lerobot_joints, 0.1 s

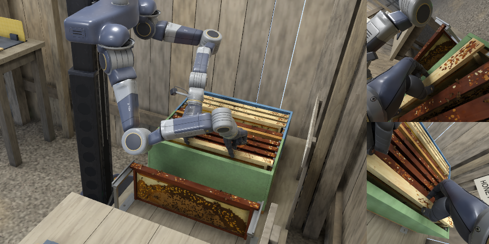R joints 48 43 -47 80 67 -86 -73, 539 -229 199, 22 0 -98, 24 97 6, 10, tips 14 29 124, 15 64 125, 7 45 63, -10 43 56, -22 42 51. L joints 2 79 -103 88 80 -35 -19, 363 -185 198, 19 -10 -98, 24 97 -5, 10, tips 14 -30 124, 15 -64 125, 7 -45 62, -10 -42 56, -22 -42 51. Torso joints 552. Base. Camera 477 -1337 983, -11 85 -52, 99 16 6
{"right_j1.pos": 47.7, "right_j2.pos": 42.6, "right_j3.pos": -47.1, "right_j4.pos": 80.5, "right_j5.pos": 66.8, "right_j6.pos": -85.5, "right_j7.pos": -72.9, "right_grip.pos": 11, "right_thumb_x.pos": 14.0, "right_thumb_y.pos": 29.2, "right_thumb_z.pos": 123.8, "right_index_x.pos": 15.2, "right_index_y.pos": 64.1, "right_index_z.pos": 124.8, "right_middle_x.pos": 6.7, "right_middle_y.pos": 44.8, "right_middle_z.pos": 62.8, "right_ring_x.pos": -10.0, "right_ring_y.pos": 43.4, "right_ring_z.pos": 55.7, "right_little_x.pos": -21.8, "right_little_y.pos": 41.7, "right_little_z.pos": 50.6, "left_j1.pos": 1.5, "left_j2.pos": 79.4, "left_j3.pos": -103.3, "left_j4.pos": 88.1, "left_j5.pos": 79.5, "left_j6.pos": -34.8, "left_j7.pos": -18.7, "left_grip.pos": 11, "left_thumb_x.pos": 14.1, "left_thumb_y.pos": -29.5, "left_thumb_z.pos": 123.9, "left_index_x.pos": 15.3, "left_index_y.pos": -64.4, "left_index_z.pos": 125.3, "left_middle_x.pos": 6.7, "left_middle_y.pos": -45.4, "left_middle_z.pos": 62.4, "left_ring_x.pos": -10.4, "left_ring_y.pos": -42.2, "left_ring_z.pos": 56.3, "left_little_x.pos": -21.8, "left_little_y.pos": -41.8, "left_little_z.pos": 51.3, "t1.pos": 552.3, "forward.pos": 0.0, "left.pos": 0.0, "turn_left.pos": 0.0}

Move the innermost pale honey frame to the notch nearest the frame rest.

{"right_j1.pos": 48.0, "right_j2.pos": 41.4, "right_j3.pos": -47.6, "right_j4.pos": 79.8, "right_j5.pos": 66.2, "right_j6.pos": -84.5, "right_j7.pos": -74.3, "right_grip.pos": 0, "right_thumb_x.pos": 20.8, "right_thumb_y.pos": 70.0, "right_thumb_z.pos": 102.8, "right_index_x.pos": 23.3, "right_index_y.pos": 26.3, "right_index_z.pos": 104.0, "right_middle_x.pos": 6.7, "right_middle_y.pos": 44.8, "right_middle_z.pos": 62.7, "right_ring_x.pos": -10.1, "right_ring_y.pos": 43.6, "right_ring_z.pos": 55.5, "right_little_x.pos": -21.4, "right_little_y.pos": 41.7, "right_little_z.pos": 50.6, "left_j1.pos": 1.7, "left_j2.pos": 78.2, "left_j3.pos": -104.3, "left_j4.pos": 87.8, "left_j5.pos": 78.3, "left_j6.pos": -33.5, "left_j7.pos": -18.8, "left_grip.pos": 0, "left_thumb_x.pos": 19.4, "left_thumb_y.pos": -70.5, "left_thumb_z.pos": 103.3, "left_index_x.pos": 23.1, "left_index_y.pos": -25.0, "left_index_z.pos": 103.4, "left_middle_x.pos": 6.7, "left_middle_y.pos": -44.6, "left_middle_z.pos": 63.0, "left_ring_x.pos": -10.6, "left_ring_y.pos": -42.4, "left_ring_z.pos": 56.1, "left_little_x.pos": -21.1, "left_little_y.pos": -40.9, "left_little_z.pos": 52.0, "t1.pos": 553.7, "forward.pos": -0.1, "left.pos": 0.1, "turn_left.pos": 0.0}
